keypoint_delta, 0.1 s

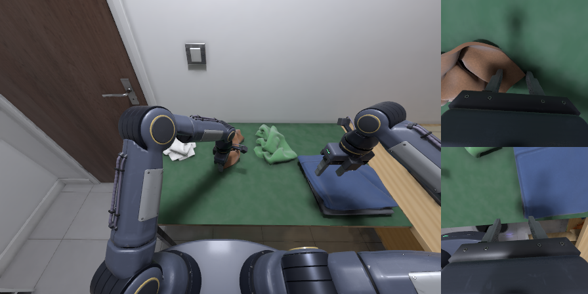R 361 459 291, 0 100 0, 100 0 -1, 60. L 12 645 452, 0 100 2, -35 2 -94, 51. Base. Head 0 49. Camera 1462, 0 75 66, 100 0 0

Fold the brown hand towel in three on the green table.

R500500501500500499500500499 L500506501501500500498502491 B500500500
